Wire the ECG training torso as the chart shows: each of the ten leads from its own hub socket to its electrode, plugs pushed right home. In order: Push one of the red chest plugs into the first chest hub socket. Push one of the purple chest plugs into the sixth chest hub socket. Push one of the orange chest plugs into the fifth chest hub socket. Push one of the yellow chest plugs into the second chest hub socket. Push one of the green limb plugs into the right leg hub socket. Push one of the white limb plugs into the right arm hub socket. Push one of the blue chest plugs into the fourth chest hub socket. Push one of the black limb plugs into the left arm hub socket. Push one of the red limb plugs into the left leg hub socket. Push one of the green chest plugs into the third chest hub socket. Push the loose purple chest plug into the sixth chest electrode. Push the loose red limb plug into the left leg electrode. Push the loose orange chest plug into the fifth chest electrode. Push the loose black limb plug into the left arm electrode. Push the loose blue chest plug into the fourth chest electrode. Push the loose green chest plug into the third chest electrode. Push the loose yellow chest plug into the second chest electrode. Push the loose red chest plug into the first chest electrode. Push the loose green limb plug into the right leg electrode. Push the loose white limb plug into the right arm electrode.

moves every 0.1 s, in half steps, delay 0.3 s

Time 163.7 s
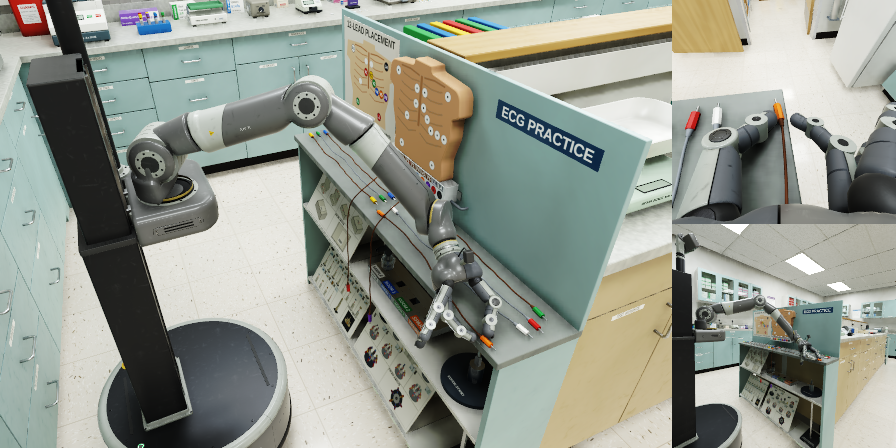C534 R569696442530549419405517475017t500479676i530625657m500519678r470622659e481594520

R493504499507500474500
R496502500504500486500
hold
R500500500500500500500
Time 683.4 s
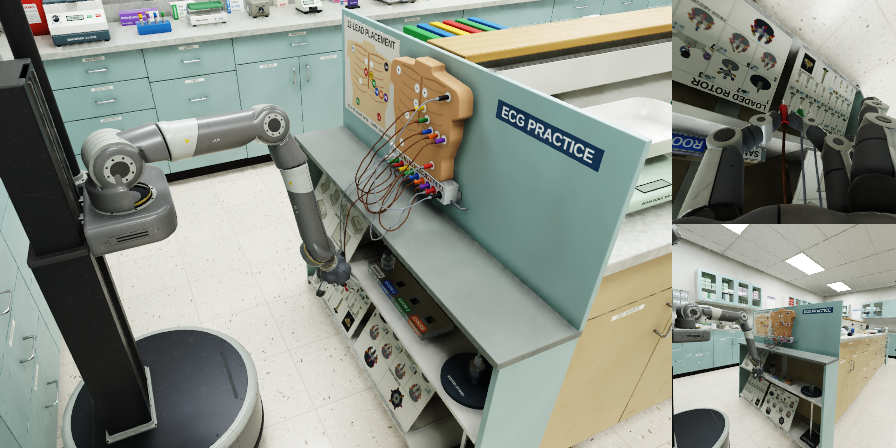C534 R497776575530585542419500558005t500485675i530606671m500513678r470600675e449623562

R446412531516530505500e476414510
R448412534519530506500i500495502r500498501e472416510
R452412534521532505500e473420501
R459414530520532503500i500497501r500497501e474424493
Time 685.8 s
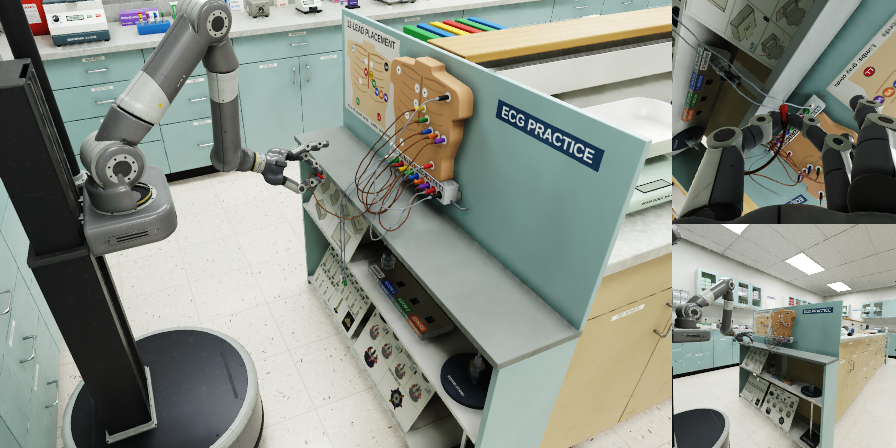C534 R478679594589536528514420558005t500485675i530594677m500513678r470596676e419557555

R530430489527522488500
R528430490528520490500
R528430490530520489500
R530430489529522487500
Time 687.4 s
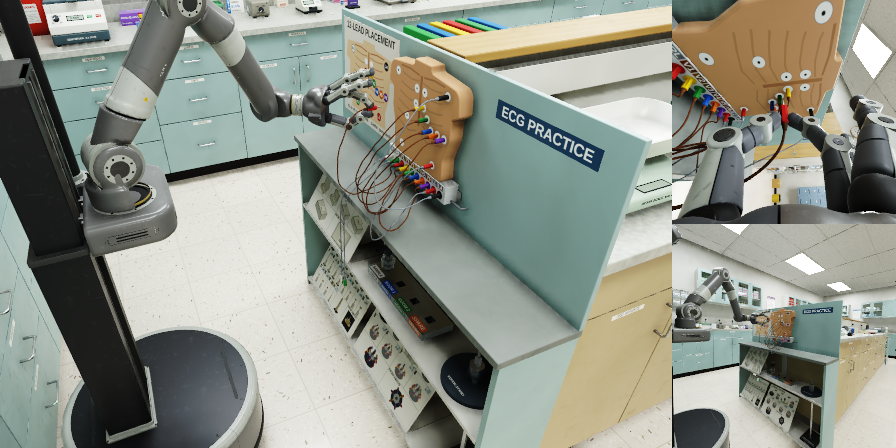C534 R519625584599502488500402481005t500485675i530594677m500513678r470596676e412546544

R554500503
R539502506
R520500508
hold
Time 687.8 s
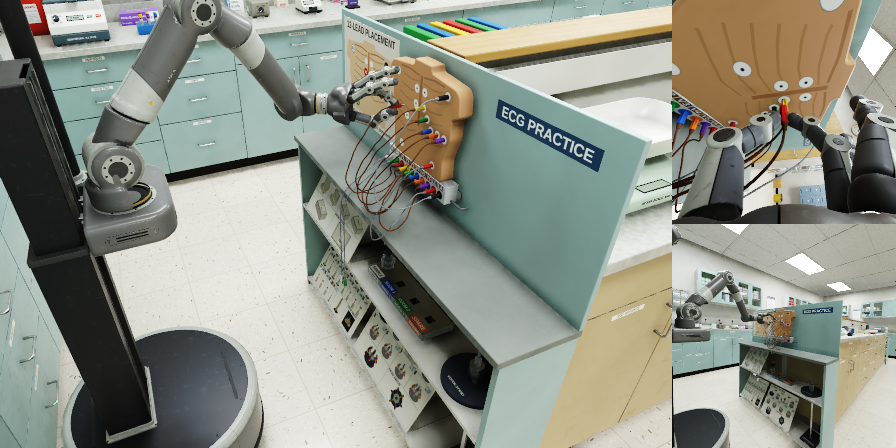C534 R535624583599501487499402480005t500485675i530594677m500513678r470594676e419551543

R500500500
hold
Ri500509495r500508497
Ri500517491r500517491
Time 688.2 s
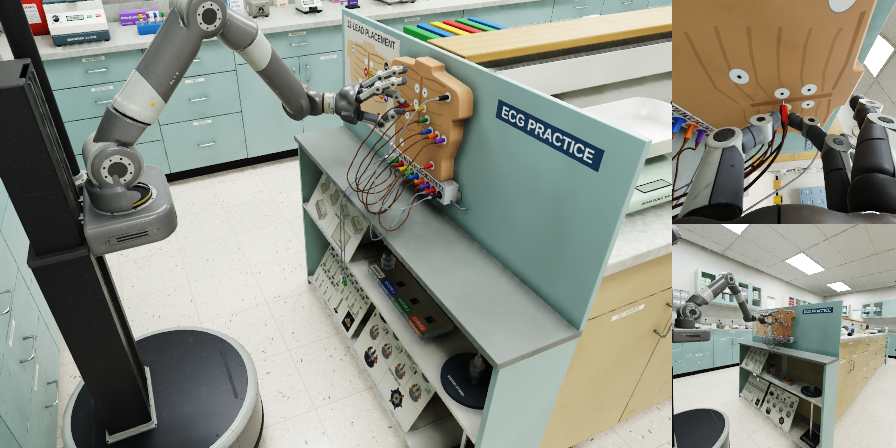C534 R537624584599501488499402480005t500485675i530594677m500513678r470594676e421552544

Ri500517490r500517490
Ri500516489r500516489
Ri500515488r500515488
Ri500513490r500511491
Rr500507494
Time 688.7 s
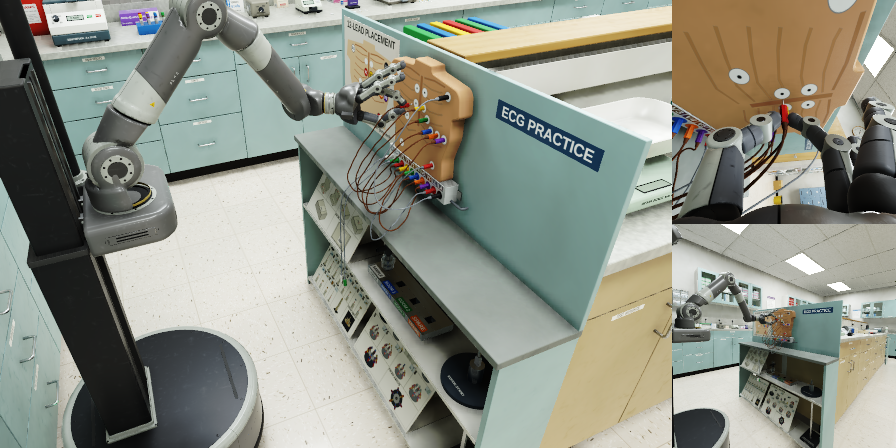C534 R537624584599501488499402480005t500485675i530611668m500513678r470611667e421552544

Ri500504497r500503498
hold
hold
R501500502
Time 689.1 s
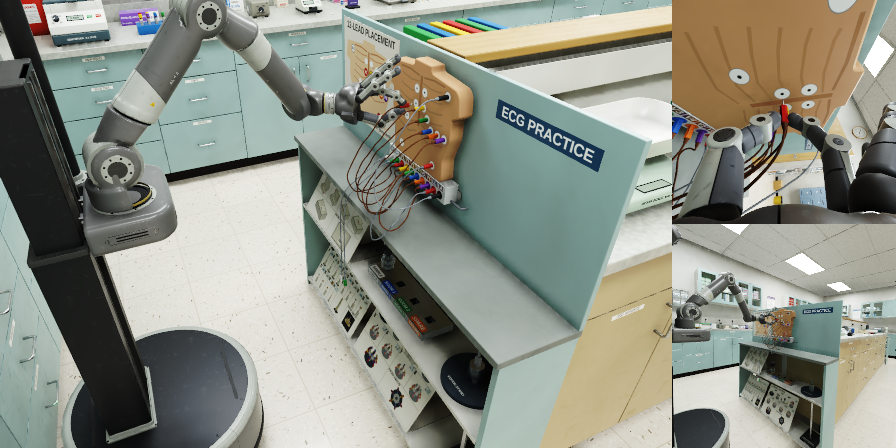C534 R537624584599501488499402480005t500485675i530626656m500513678r470624657e421552544

R504500503499500498500
R508502503
R509502504501500497500
R509500504501500497500
R509500504
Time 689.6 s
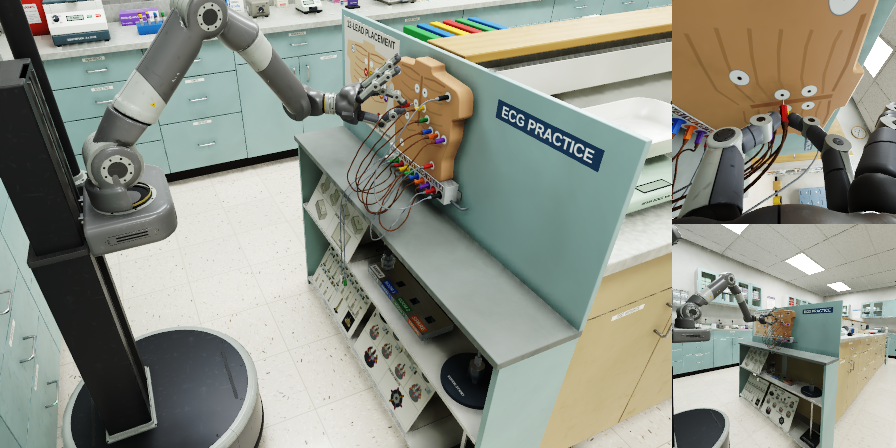C534 R538624585599501488498402480005t500485675i530625657m500513678r470624657e421553544

R509500504
R511500503
R508500503
hold
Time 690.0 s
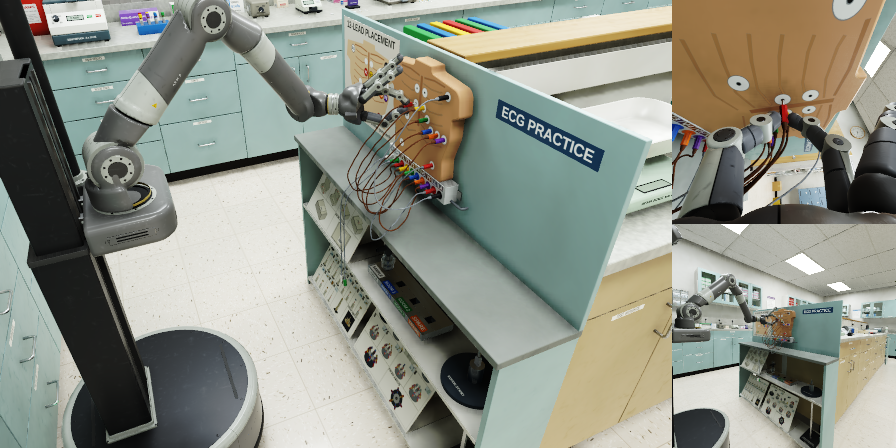C534 R540624586599499488497402480005t500485675i530625657m500513678r470624657e423554545

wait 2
R505498502
R511498503
R514500506
R514500506
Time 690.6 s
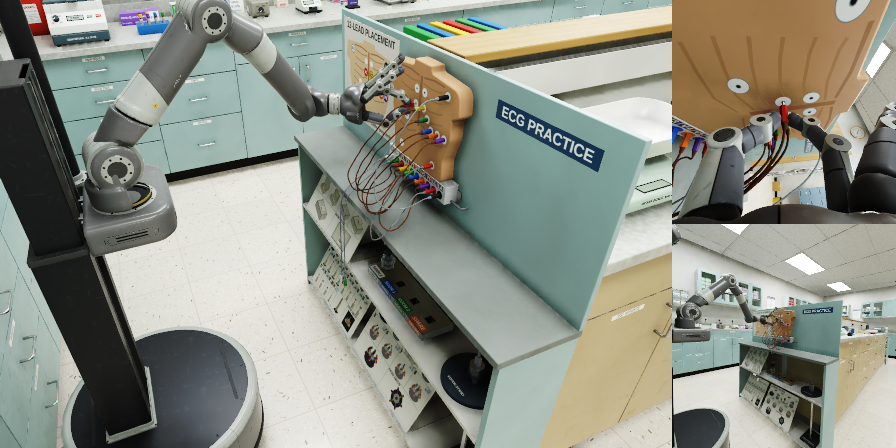C534 R541624586599499488497402480005t500485675i530625657m500513678r470624657e423555545

R517498507
R520500508
hold
R512500505
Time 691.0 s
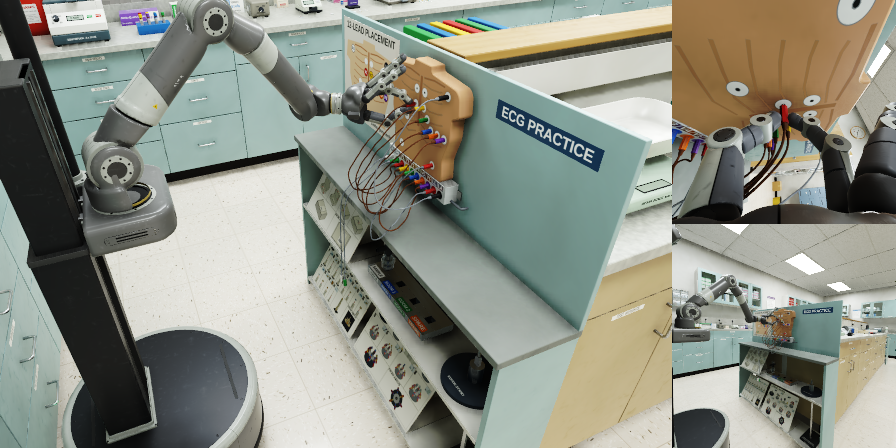C534 R542624587599500488497402480005t500485675i530625657m500513678r470624657e424555546

hold
hold
hold
hold
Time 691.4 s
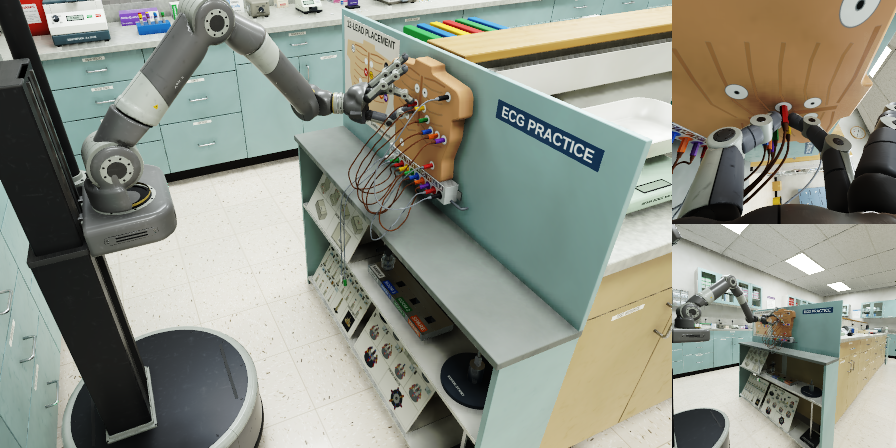C534 R543624587599499488497402480005t500486675i530625657m500514678r470624657e424556546

R509500504t500513494i500501499m500476489r500501499
Rt500499500i500501500m500499500r500501500
R506500503t500499500m500501500
R501500502t500497500m500502500r500499501
R482498500t500497500m500502500r500499501
R456498503t500494500m500505499
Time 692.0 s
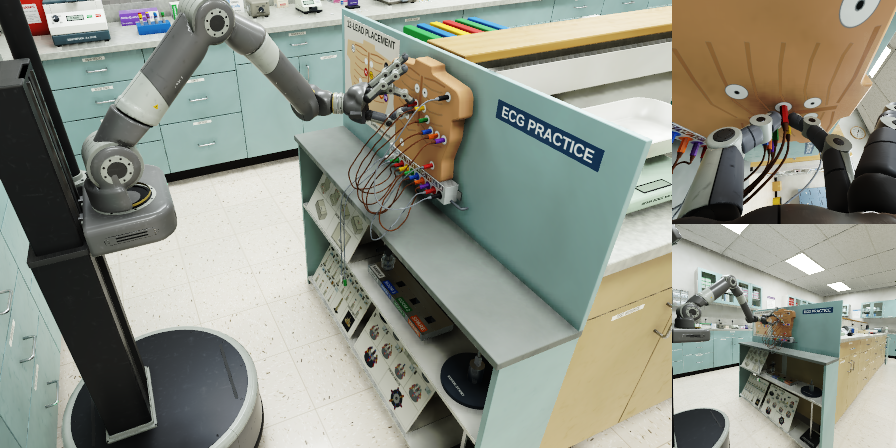C534 R543624587599499488497402480009t500484675i530625657m500516678r470625656e424556546

R429500508496498500500i500499500m500505499
R411502511491498500500t500496501m500504500
R398506513488498502500
R396510516484496504500t500498501i500501500e460476501
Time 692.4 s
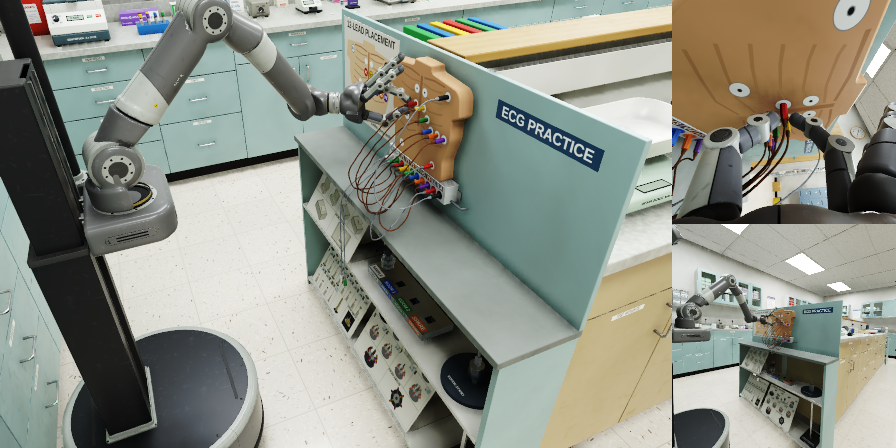C534 R537624588599499489497402480016t500480675i530625656m500519678r470624657e420552546

R396518516481494503500e466482504
R402532515480492504500e473488512
R413552519475486504500e486502521
R425570517472482503500e502514526
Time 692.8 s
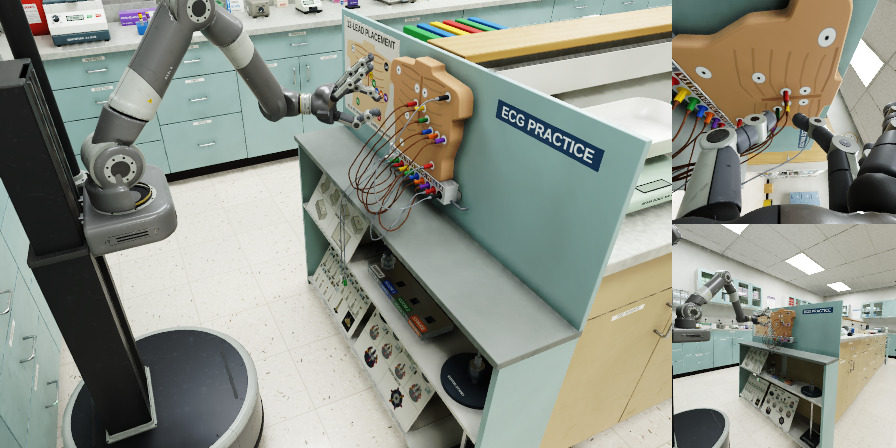C534 R514626591600500493500400491022t500477676i530626656m500522678r470624657e411547547

R438582515472480503500
R445588515471478506500
R449588515471478506500
R449586515473478505500
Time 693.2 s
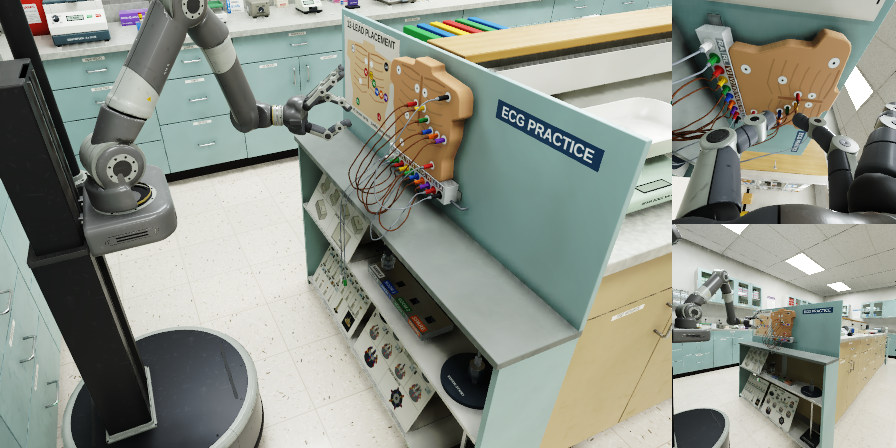C534 R496639595600503504502401510022t500477676i530624657m500522678r470624657e410549552

R449586515473476505500
R449584515471476506500e524542533
R448584514471476506500e524544533
R448586514471476506500e520548534
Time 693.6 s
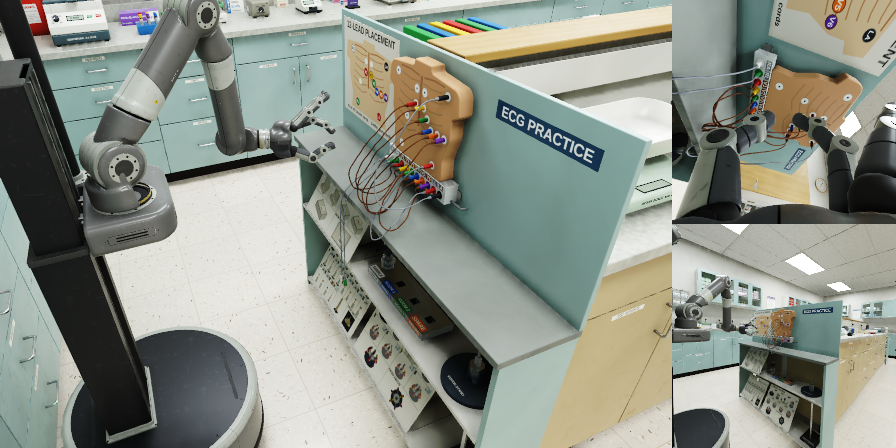C534 R484658599598509520502405532022t500476676i530624657m500522678r470624657e415558561

R451584514473478505500e516550535
R456580514473478505500e514546531
R467574511471476506500
R479568507473474505500
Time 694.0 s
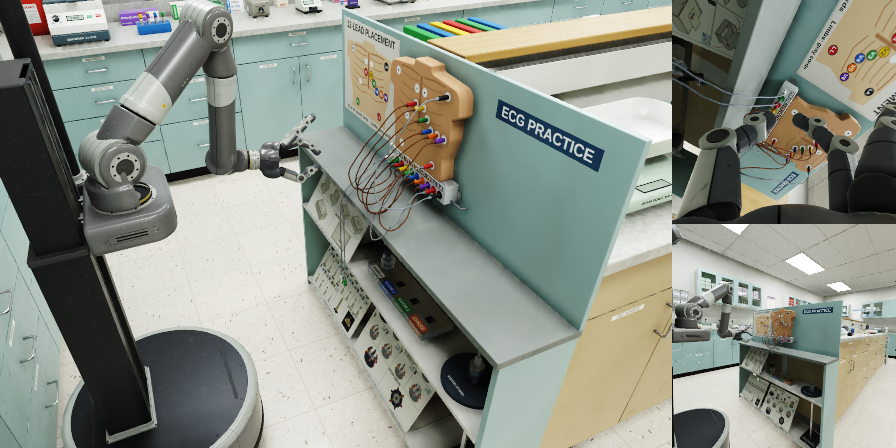C534 R473677603592519534498415552022t500476676i530624657m500522678r470624657e419568569

R488562504472474503500
R495554503472476503500
R500550500473476505500
R504548500473476505500
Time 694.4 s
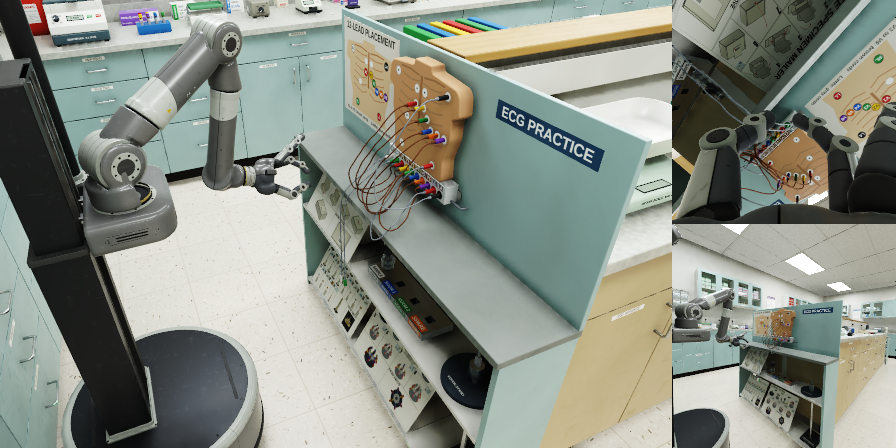C534 R466694605584529546489427568022t500476676i530624657m500522678r470624657e422577573

R504548500473476505500
R503546501473474505500
R504546500472474503500
R504546500472476503500
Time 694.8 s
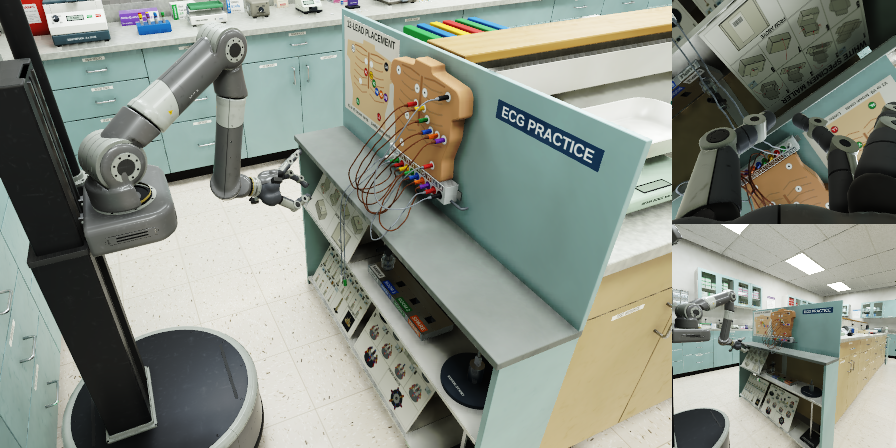C534 R466706606574541553476443578022t500476676i530624657m500522678r470624657e424579574

R503546501473476505500
R503544501471476506500
R505546502471476504500
R505546502472476503500
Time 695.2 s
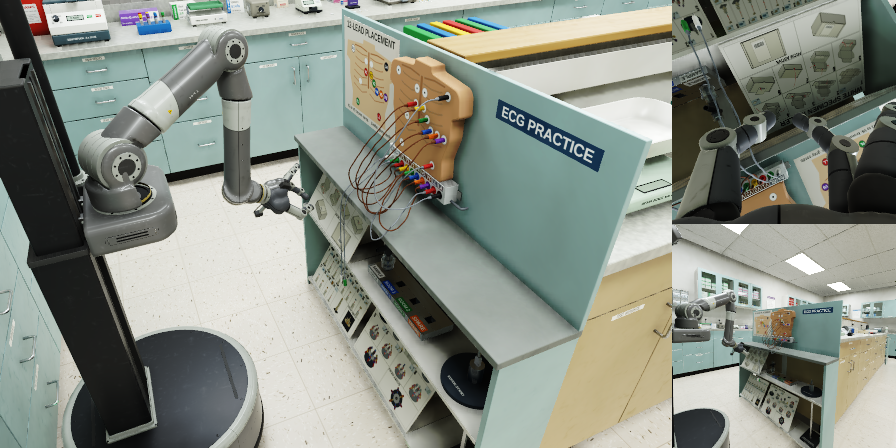C534 R467717606563554556461459583022t500476676i530624657m500522678r470624657e423581576

R505546502472478503500
R505548502472478503500
R504550503473476505500
R505554502473476505500
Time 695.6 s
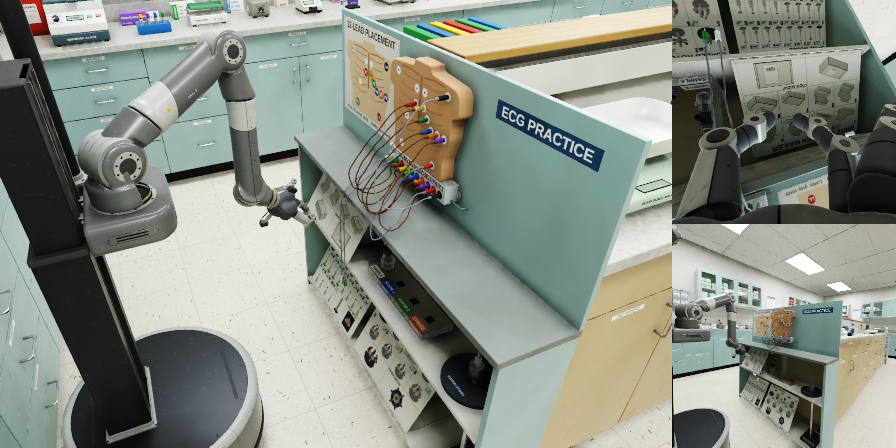C534 R468729606550568553445478580022t500476676i530624657m500522678r470624657e421584579

R510564502474474502500
R517574502476474501500
R522584500479474500500
R526586498484476499500
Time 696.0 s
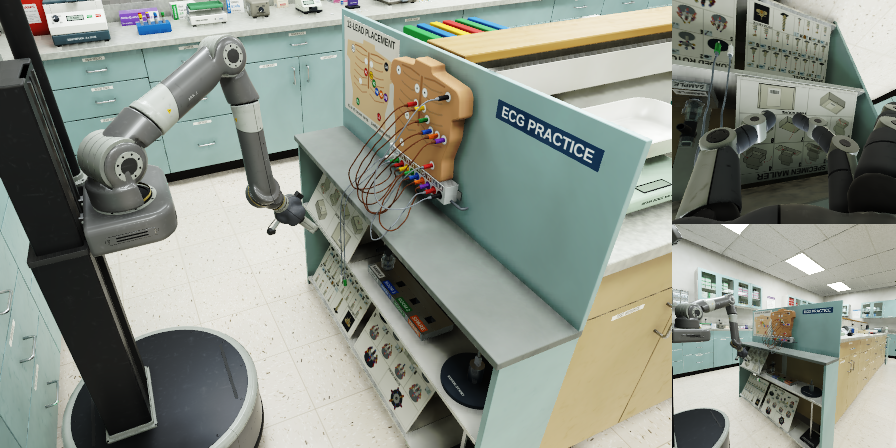C534 R469742607539579547430493571022t500476676i530624657m500522678r470624657e421591583

R520572499489482501500
R513550500493488499500
R506524499
hold
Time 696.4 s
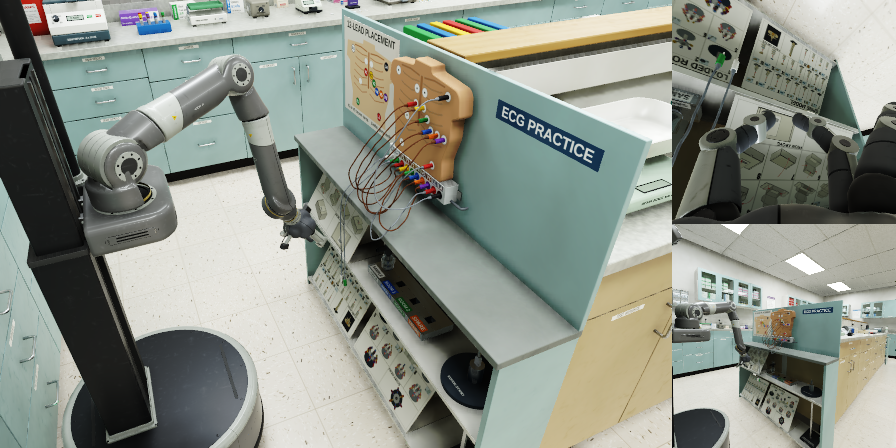C534 R473759607532585543419501559022t500476676i530624657m500522678r470624657e426606585

hold
hold
hold
R509508486
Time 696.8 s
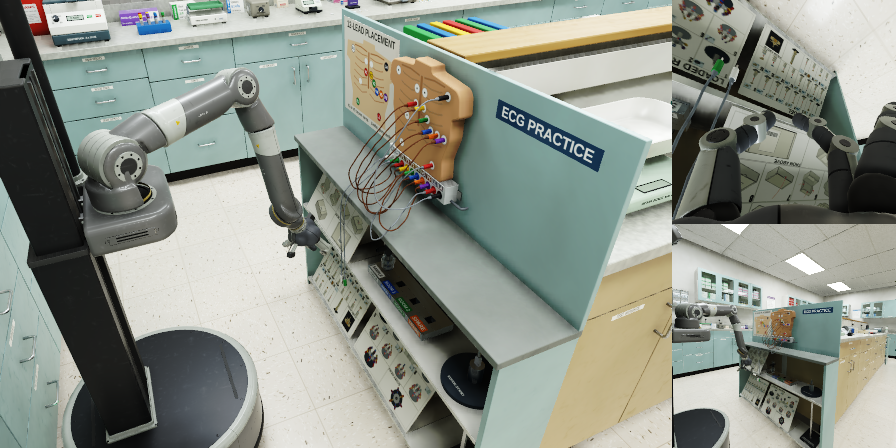C534 R475763607531585542417502556022t500476676i530624657m500522678r470624657e426610585

R517520468
R528532449
R536540436
R540546425497500499500
R541546424
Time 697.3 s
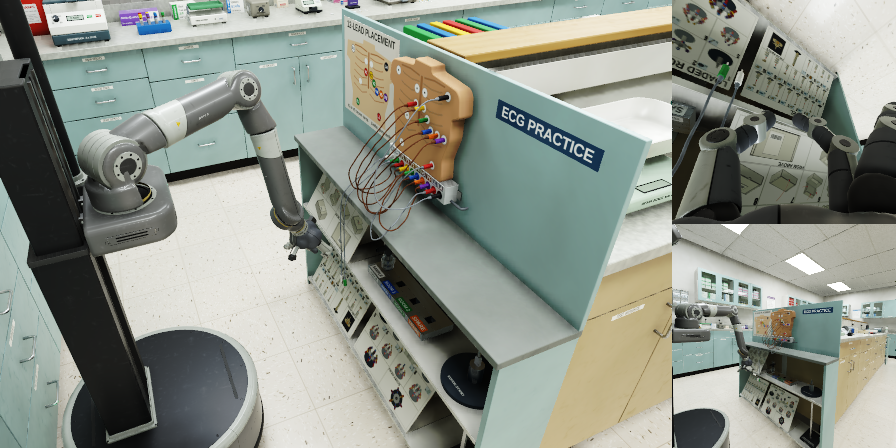C534 R478767600531586542417502556022t500476676i530624657m500522678r470624657e431614582

R539542432
R536538445
R532528474
R530516505
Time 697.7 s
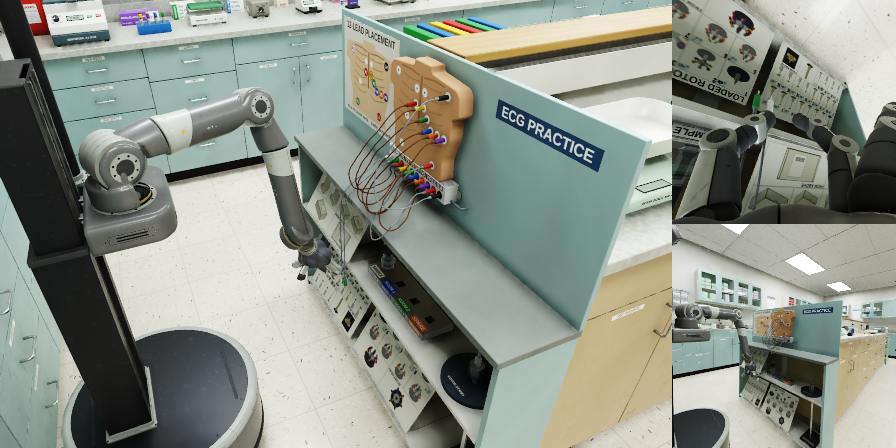C534 R486776586531586541417503556022t500476676i530624657m500522678r470624657e440624574

R526510520
R523506526
R520506526
R517504525
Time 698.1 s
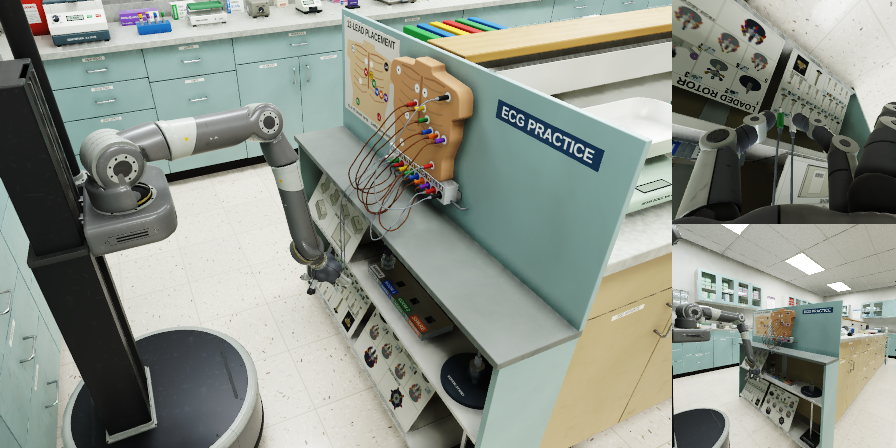C534 R494782583531586541417503556022t500476676i530624657m500522678r470624657e443630570

R510502515
hold
hold
hold
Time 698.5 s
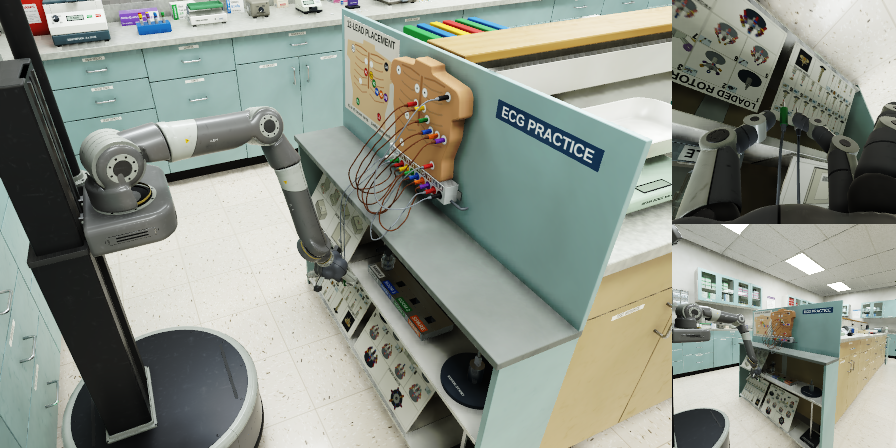C534 R498783588531586541417503556022t500476676i530624657m500522678r470624657e443631570

hold
hold
hold
Rt500505500m500495500
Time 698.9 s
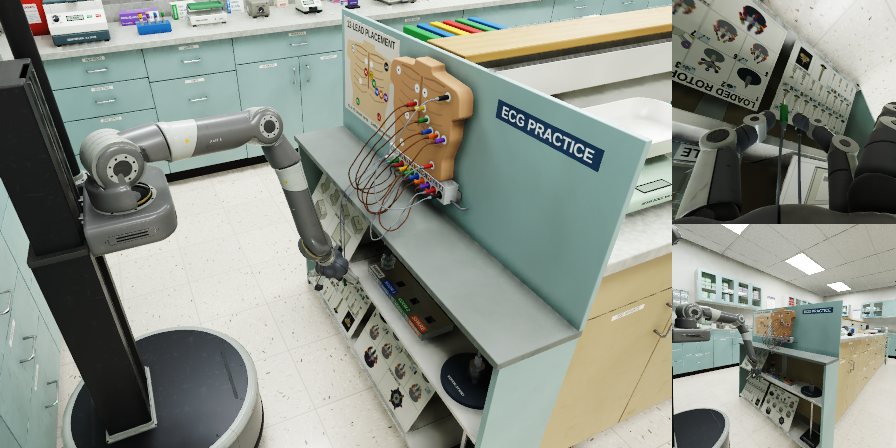C534 R498783588531586541417503556022t500476676i530624657m500522678r470624657e443631570

hold
Rt500505500m500495500
Rt500505500m500495500
Rt500505500m500495500
Rt500505500m500494500
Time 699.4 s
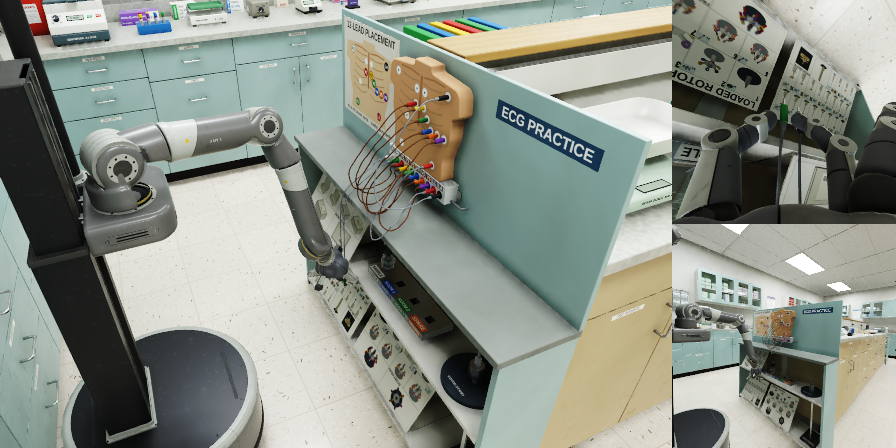C534 R498783588531586541417503556015t500480676i530624657m500518678r470624657e443631570

Rt500505498m500491496r500499501
Rt500515493i500497503m500475487r500495505
Rt500525486i500493506m500461476r500493506
Rt500527485i500490508m500460475r500492507
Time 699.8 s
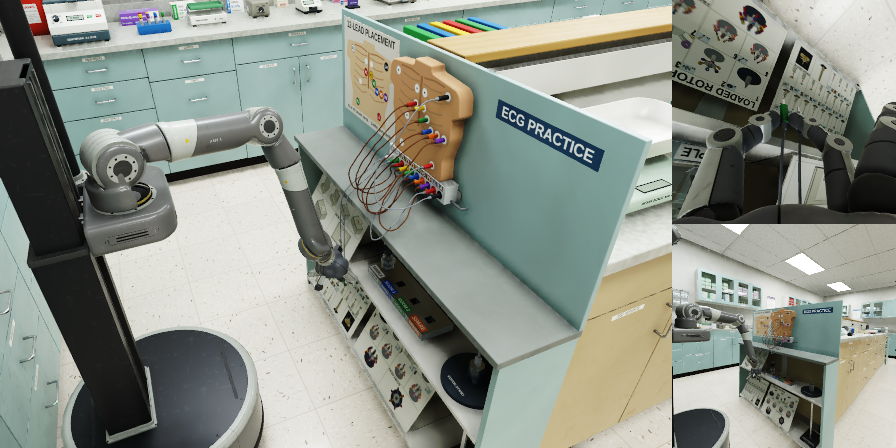C534 R498783588531586541417503556009t500483677i530624657m500515679r470624657e443631570

Rt500527485m500459474r500491507
Ri500492506r500493505
Rt500526486i500492505
Ri500492505r500496502
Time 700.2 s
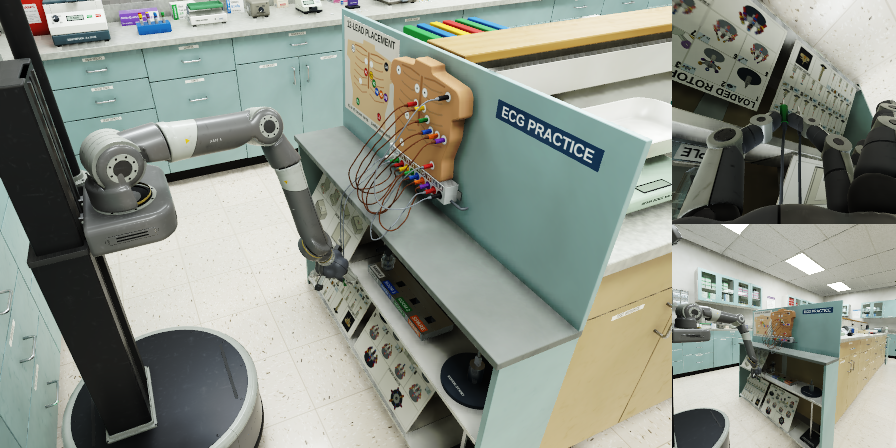C534 R498783588531586541417503556005t500485675i530616664m500514678r470616665e443631570

R498498496i500493504r500496502
R489492483i500492504r500495503
R478480471502502499500i500493504r500493504
R463458468504508500500i500493503r500493504
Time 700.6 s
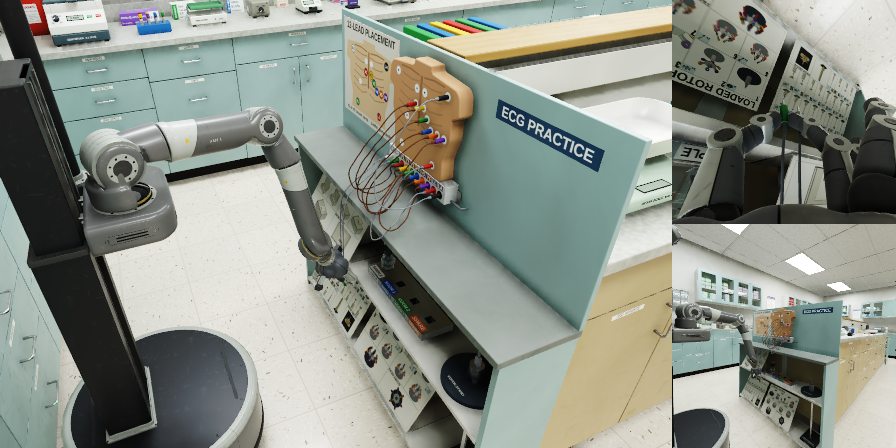C534 R498783588531586541417503556005t500485675i530607670m500514678r470608670e443631570

R449438475510516502500i500494503m500458474
R445422499514522501500
R447414519517528502500
R448410530519530501500r500498501
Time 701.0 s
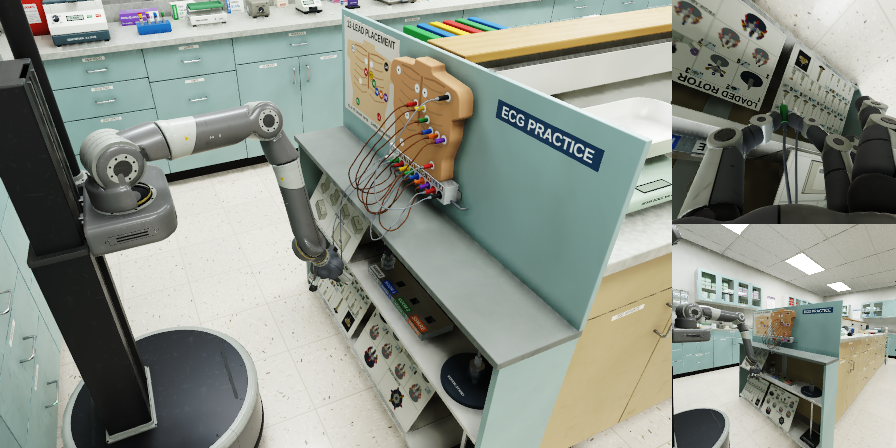C534 R491776582533585541420502560005t500485675i530598675m500514678r470601674e442622571

R447412532519532501500
R454416533520532503500
R461418529522530502500
R472426524522530500500
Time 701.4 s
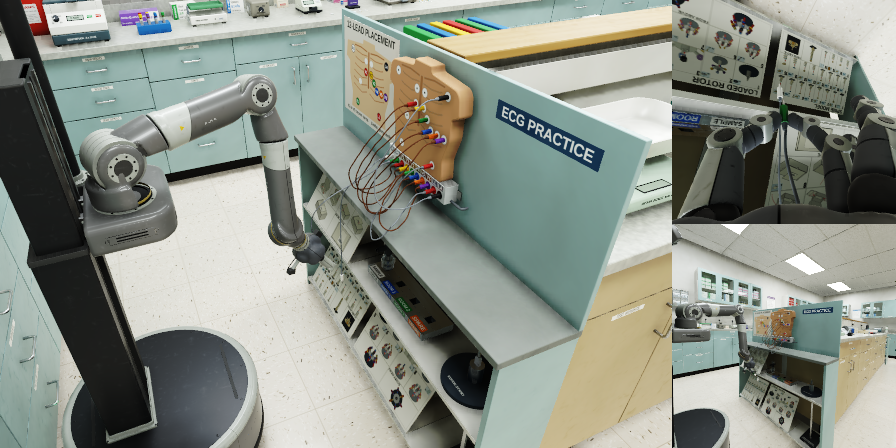C534 R479757586541580544435492575005t500485675i530595676m500514678r470599675e438603572

R482434521522530500500
R490440519525530500500
R495442516525528500500
R497444515524528499500
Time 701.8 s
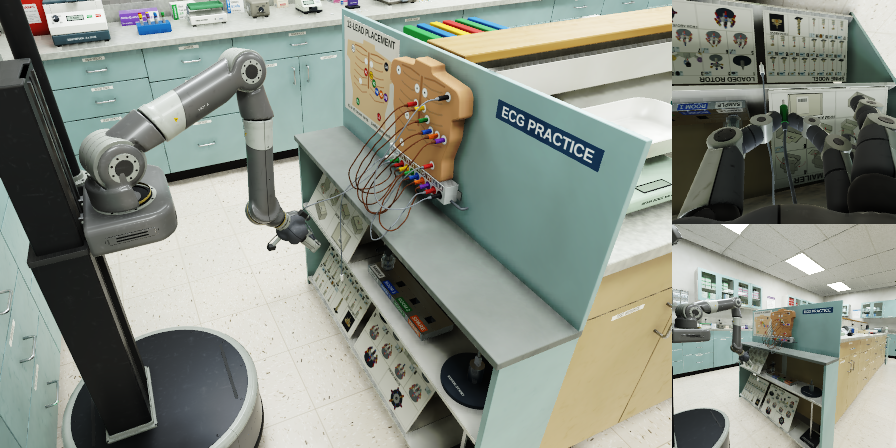C534 R472739592551573545454479586005t500485675i530595676m500514678r470598675e433589571

R497446515524528499500
R496448514526528498500
R498448513526528498500
R499448514524530499500
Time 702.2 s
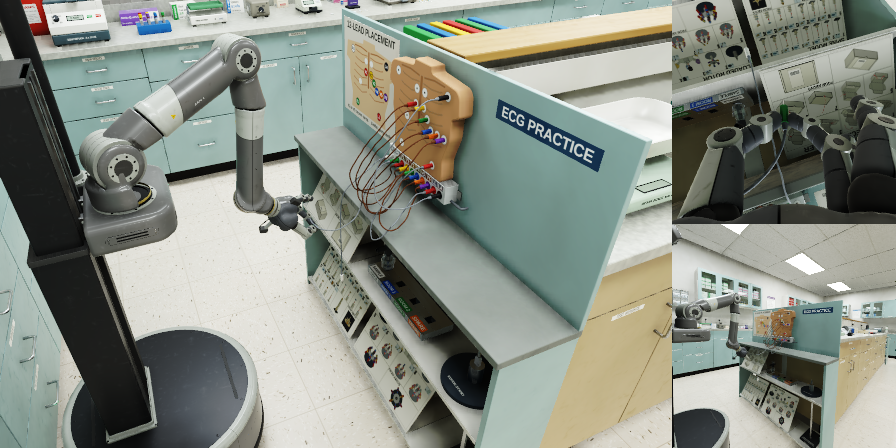C534 R471726595561565545474463589005t500485675i530595676m500514678r470598675e432582568

R497448515524530499500
R495446516524528499500
R497446515524528499500
R497446515524528499500
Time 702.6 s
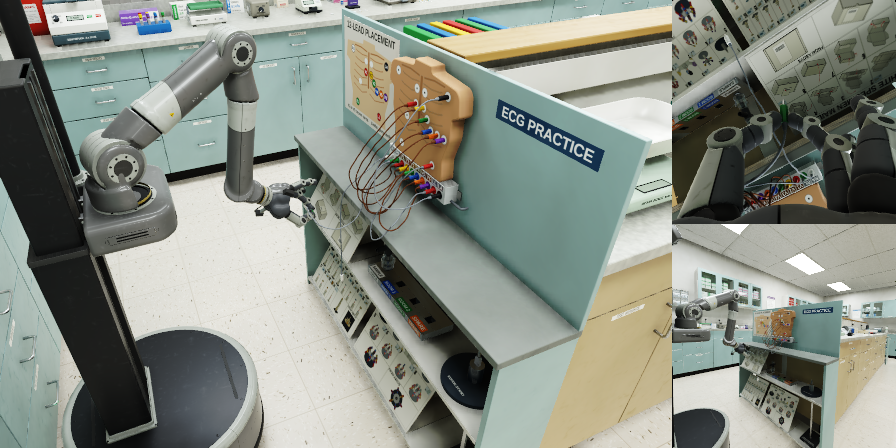C534 R470714598571556542493446584005t500485675i530595676m500514678r470598675e429576567

R497446515523528497500
R499446514523528497500
R500446513523528497500
R506450511525528496500
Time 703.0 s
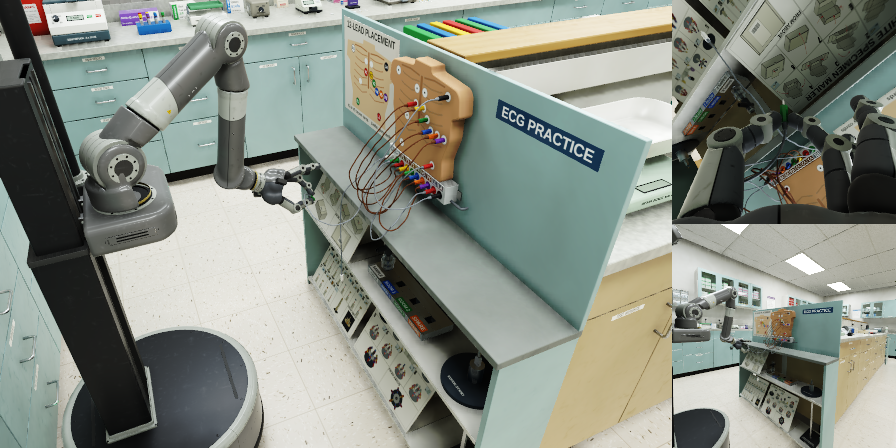C534 R469702601580549535510431572005t500485675i530595676m500514678r470598675e423570566

R511452508526526493500
R521454505527524491500
R528458501528524490500e496500502
R532462497527522488500
